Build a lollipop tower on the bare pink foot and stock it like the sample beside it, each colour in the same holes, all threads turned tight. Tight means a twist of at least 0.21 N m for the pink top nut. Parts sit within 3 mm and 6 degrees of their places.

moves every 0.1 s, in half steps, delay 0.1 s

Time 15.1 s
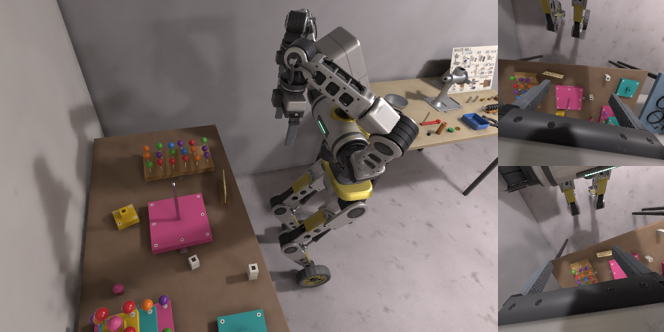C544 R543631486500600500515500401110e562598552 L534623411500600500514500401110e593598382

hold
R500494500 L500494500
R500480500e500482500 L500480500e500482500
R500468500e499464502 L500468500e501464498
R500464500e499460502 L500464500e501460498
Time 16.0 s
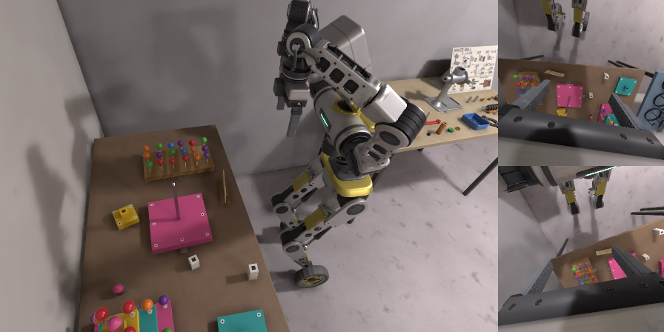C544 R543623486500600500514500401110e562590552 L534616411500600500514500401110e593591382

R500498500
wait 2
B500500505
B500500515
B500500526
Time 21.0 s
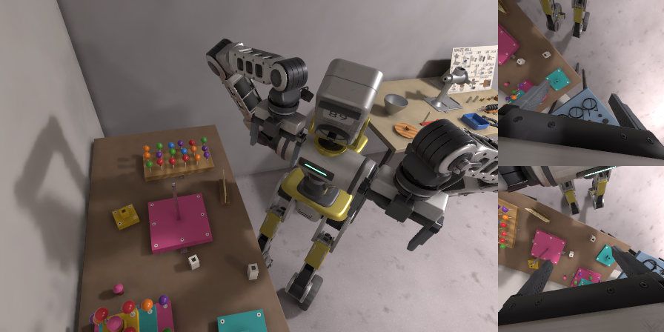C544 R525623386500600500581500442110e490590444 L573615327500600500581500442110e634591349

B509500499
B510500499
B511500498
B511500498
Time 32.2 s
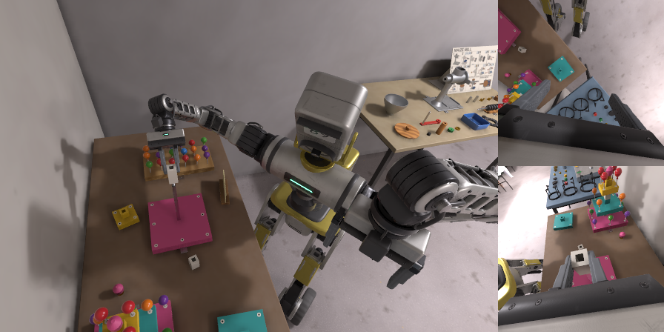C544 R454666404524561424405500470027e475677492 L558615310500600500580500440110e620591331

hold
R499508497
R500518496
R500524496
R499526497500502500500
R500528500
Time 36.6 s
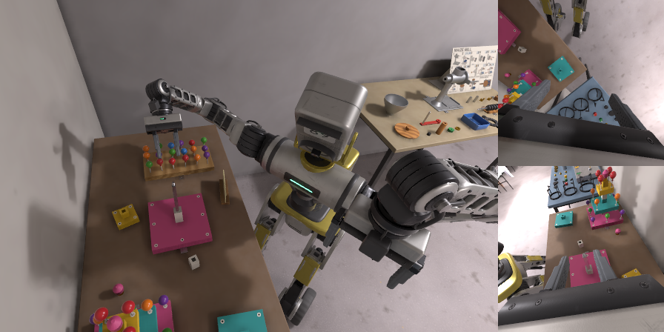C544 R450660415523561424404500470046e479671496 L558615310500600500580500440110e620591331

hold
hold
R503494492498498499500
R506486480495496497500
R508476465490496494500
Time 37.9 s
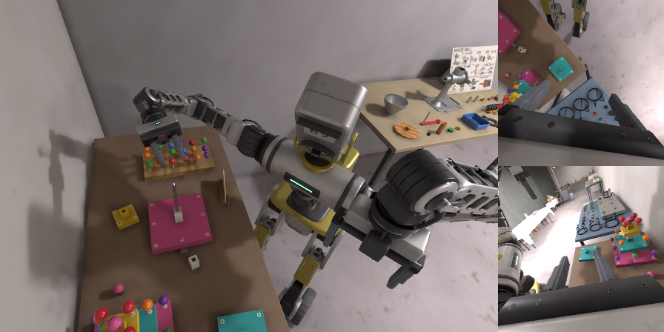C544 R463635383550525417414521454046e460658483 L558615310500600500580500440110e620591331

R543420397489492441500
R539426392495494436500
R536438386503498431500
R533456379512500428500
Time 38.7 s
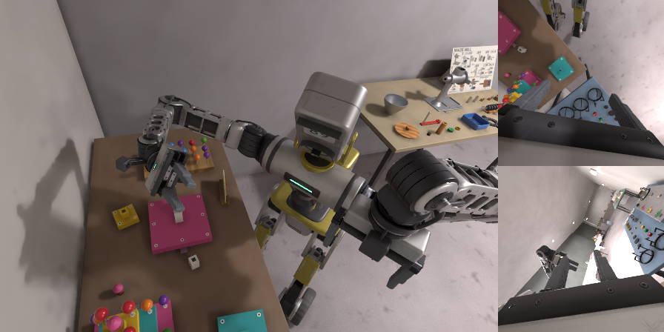C544 R479614333549480415473589464046e444640447 L558615310500600500580500440110e620591331

R536532402559510410500
R542548413563512410500
R548566426565516415500
R552580443566520421500
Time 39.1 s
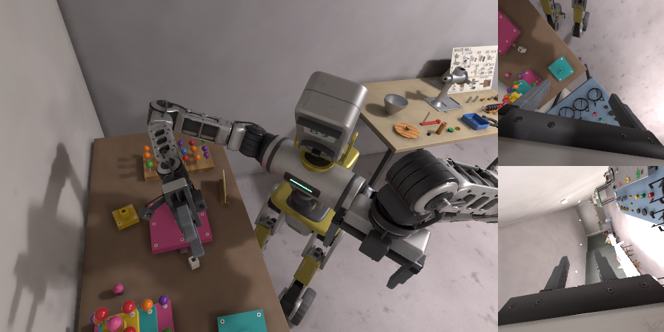C544 R488622312532494405536593507046e445634429 L558615310500600500580500440110e620591331

R553590460566522428500
R554594477566524435500e521474436
R554594493564526443500e524472442
R551590506560526453500
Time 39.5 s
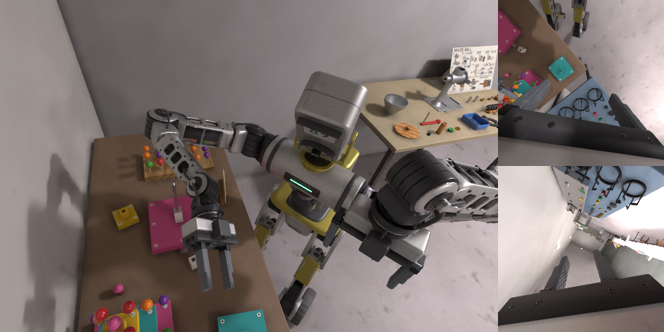C544 R500642304521528406580550533046e449629414 L558615310500600500580500440110e620591331

R549584516557526462500
R543576525550524472500
R539564529543522477500
R531552529537520483500
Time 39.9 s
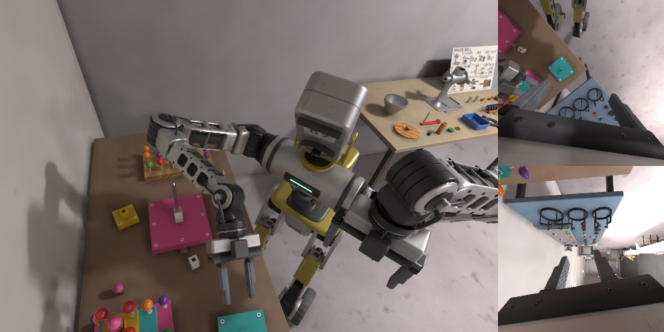C544 R510660308516559421595513529046e453627405 L558615310500600500580500440110e620591331

R524540527528516489500
R516528520520510494500
R510518514514506497500
hold
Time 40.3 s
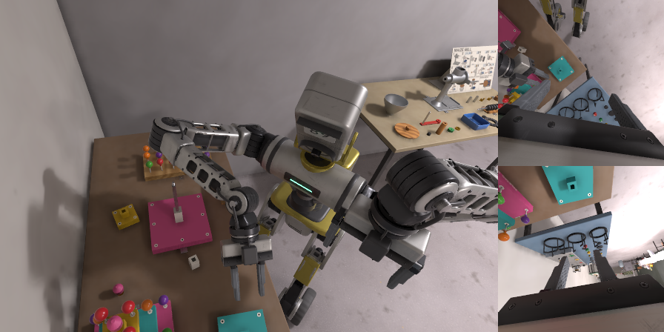C544 R515668313513572432598501520046e456626401 L558615310500600500580500440110e620591331

R502502501
hold
R500500500501500498500
hold
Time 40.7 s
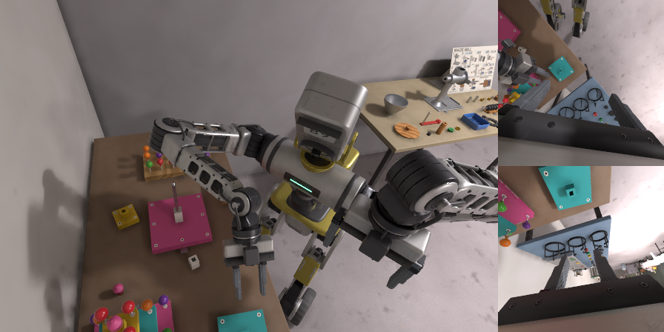C544 R515669314513573433598500519046e456626400 L558615310500600500580500440110e620591331

R498520499
R500552500
R500580500
R500594500
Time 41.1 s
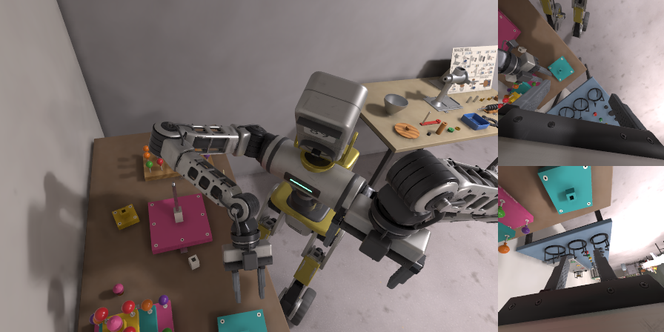C544 R515678314513573433598500519046e455631399 L558615310500600500580500440110e620591331

R500602500e493550484
R502604501e497552482
R502602501
R502602501
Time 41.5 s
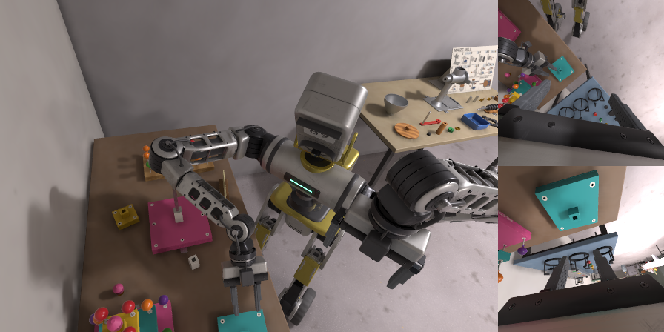C544 R515704314513573433598500519046e454643395 L558615310500600500580500440110e620591331

R499592502
R499572502
R500544500
R500518500
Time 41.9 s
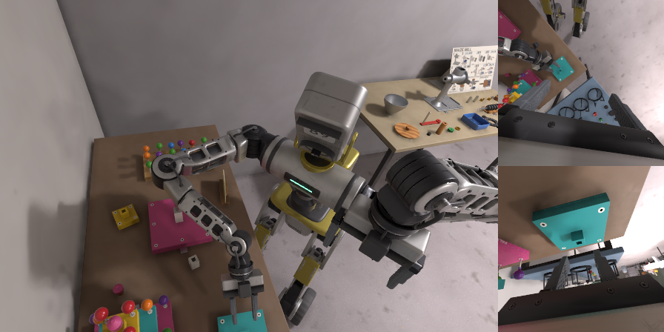C544 R515717314513573433598500519046e454655393 L558615310500600500580500440110e620591331

R500504500
hold
hold
R501502498
R502514489e505504492
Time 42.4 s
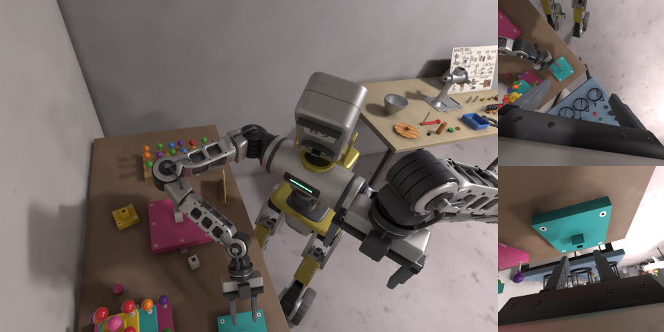C544 R515717314513573433598500519046e454656393 L558615310500600500580500440110e620591331

R504530482e513516482
R505538477e513524482
R503538476e516528482
R505536477e515526483
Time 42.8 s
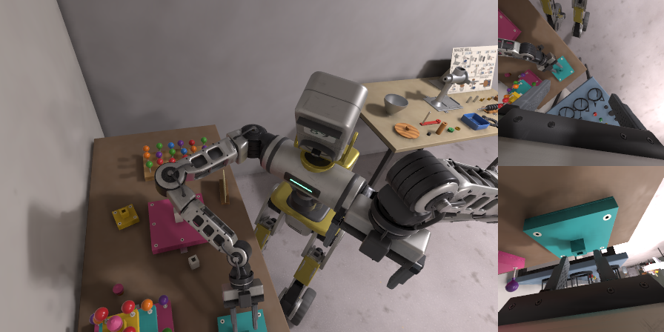C544 R516725309513573433598500519046e457660389 L558615310500600500580500440110e620591331

R506530480e514520485
R502518489e507510493
R499506497
hold
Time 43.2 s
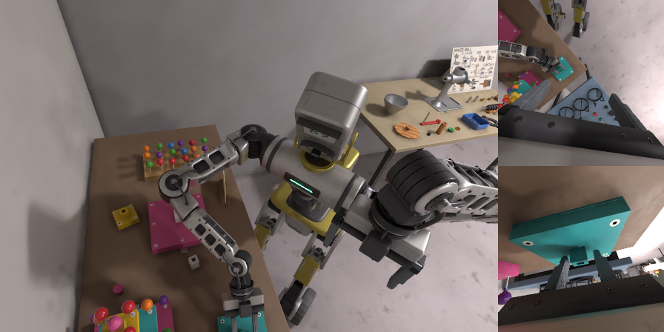C544 R517729306513573433598500519046e459663387 L558615310500600500580500440110e620591331

hold
R500500500500500500460
R500500500500500500460
R500500500500500500471
hold
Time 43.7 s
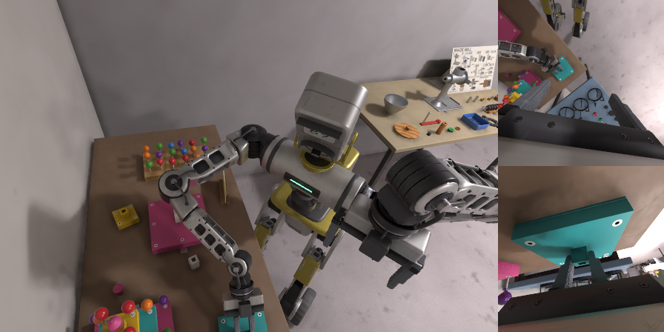C544 R517729306513573433598500519028e459663387 L558615310500600500580500440110e620591331

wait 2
R498464503
R495430508
R484410525e474434531 Le498500499
R470408545498498499500e464430553
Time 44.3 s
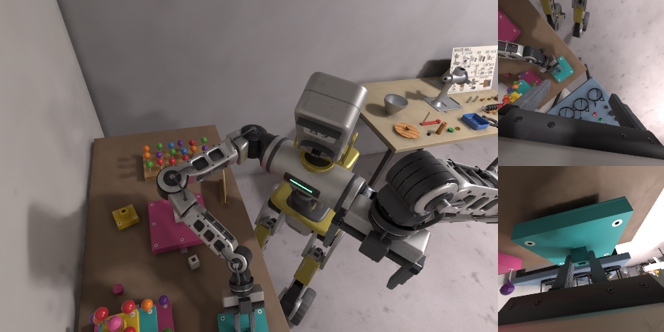C544 R515717309513574434598500519028e456655391 L558615310500600500580500440110e620591331

R463406555e461430570
R462410557500498500500e468434574
R462412557500498500500e473438580
R462412557500498500500e479442586
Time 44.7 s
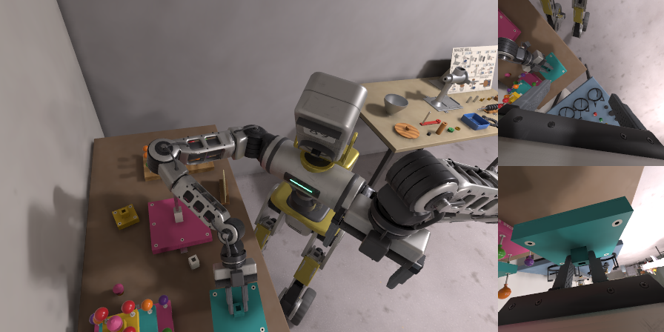C544 R508700320514573434598500521028e448640407 L558615310500600500580500440110e620591331

R463410559500496500500
R463410559
R462410557
R461412556498498499500
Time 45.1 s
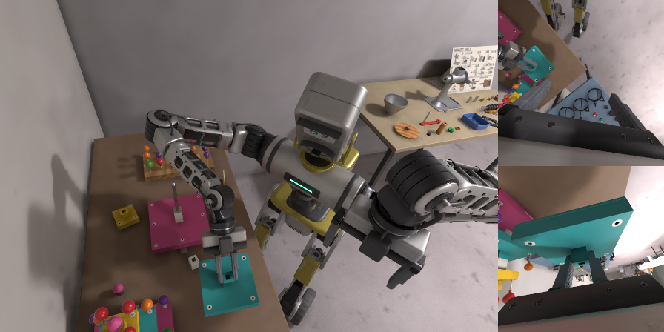C544 R500681333516574434597499522028e445632427 L558615310500600500580500440110e620591331

R461412558
R461412558499498502500
R460414560499498502500e508502581
R455422564500498500500e509512579
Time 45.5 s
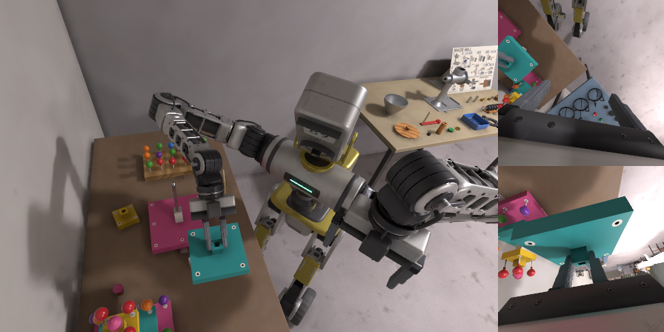C544 R491663346516573434597500524028e446632446 L558615310500600500580500440110e620591331

R449438574498498499500e512530583
R442460584498496499500e515546585
R441486590e521560591
R440506592500498500500
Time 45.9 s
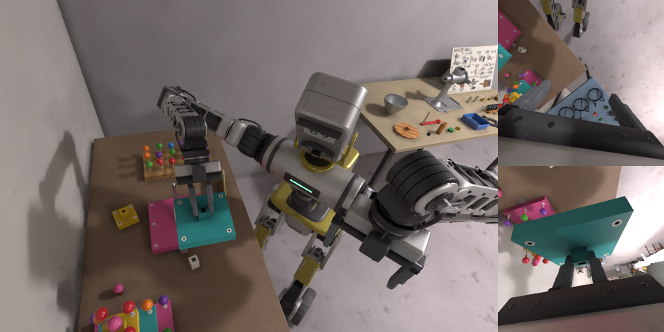C544 R479652365519573434596499526028e449641464 L558615310500600500580500440110e620591331

R440518592
R438526591500498500500
R439528589
R441528590
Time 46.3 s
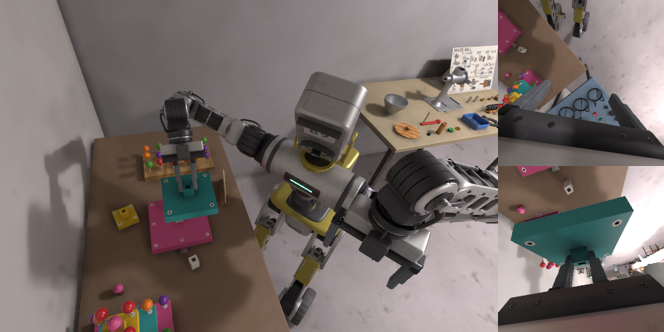C544 R468656383519573434596500528028e458657481 L558615310500600500580500440110e620591331

R440528592502498501500e549560547
R443530587e544554535
R458540563
R475546536
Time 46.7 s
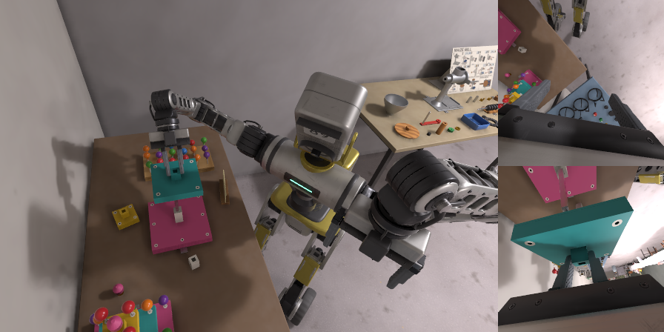C544 R456662401520573435596500529028e468668489 L558615310500600500580500440110e620591331

R488530516501500498500
R497510505
R500500500500500500500
hold
